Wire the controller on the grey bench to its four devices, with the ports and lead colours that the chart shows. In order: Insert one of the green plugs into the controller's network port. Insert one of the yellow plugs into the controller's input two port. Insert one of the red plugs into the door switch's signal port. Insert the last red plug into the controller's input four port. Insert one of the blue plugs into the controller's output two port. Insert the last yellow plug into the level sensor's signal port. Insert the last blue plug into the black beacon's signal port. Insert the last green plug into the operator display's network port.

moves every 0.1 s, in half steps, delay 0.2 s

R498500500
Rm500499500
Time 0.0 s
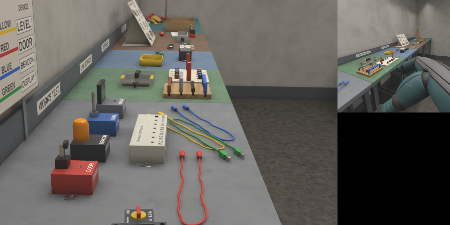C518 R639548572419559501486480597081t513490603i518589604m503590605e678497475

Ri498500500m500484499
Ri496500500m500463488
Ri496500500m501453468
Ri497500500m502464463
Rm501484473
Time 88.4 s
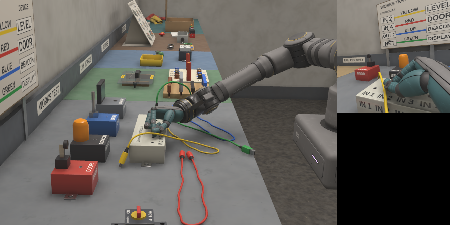C518 R493596511477549416407464504000t523542601i514540605m506537562e596551566

R500496500t490495503
R500492500t490497503
R498490500t490497502
R498494500t490499502
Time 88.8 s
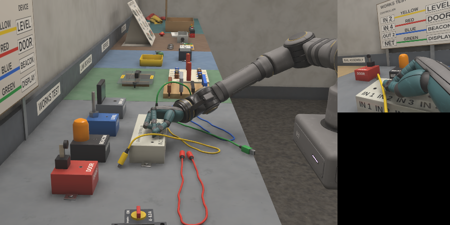C518 R493595511477549416407464504000t523542603i514540605m505537563e596551566

Rt491504498i502490496m500500499
Rt493514492i504479489m500500497
Rt494524486i506470481
Rt493522488i505473482m500500497
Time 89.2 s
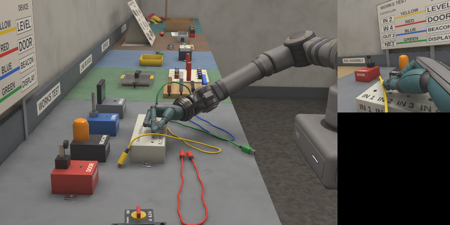C518 R492594511477549416407464504000t524543603i515539604m506537562e596550566

Rt493519490i505477485m500500497
Rt492517491i504479486
Ri504480487m500500497
Rt492517491
Rm500500497
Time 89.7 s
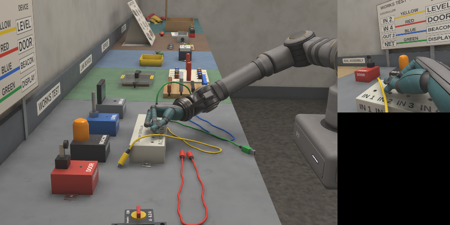C518 R492594511477549416407464504000t524547601i515535603m506537556e596550566

Rt492516491
Rm500500498
Rm500501498
Rt489490504i499507502m500501500
Ri498507501m500500504
Rt490496502i499501498m500499505
Rt491498501i499499498
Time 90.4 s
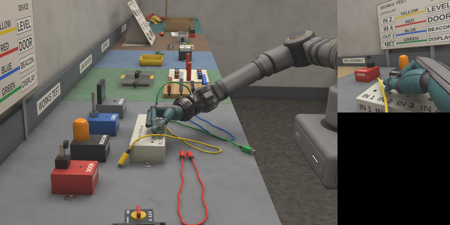C518 R492594511477549416407464504000t523543603i515539604m506538555e596550566

R500496500t493497501i499499499m500500501
R500478500505504495500t493492502i498503501m500500501
R498456500513510491500t492484503i497512502m500500503
R491442494523520481500t492478503i496518502m500500504
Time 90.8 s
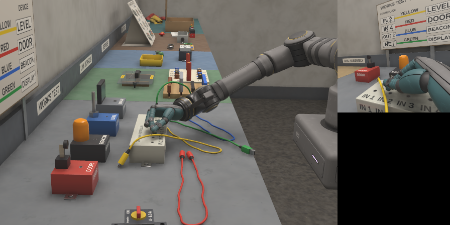C518 R493594511477549416407464504000t523544603i515539603m506537558e596549567

R482440483531528473500t492478503i495518502
R468454470539534466500
R459472459542536465500t498494499
R454486454544536464500t498498499i498501499
